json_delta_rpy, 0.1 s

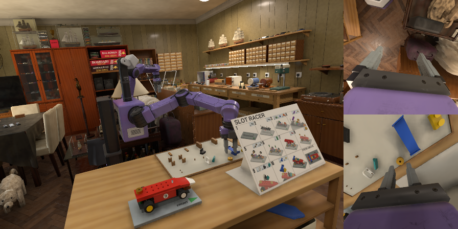R 413 -649 68, 0 0 -100, 90 -45 0, 32. L 417 404 288, 0 0 -100, 0 100 0, 94. Base. Camera -164 -1340 492, 36 90 -24, 91 -39 -9

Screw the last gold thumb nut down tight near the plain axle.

{"right": {"position": {"x": 0.8, "y": 0.7, "z": -6.2}}}
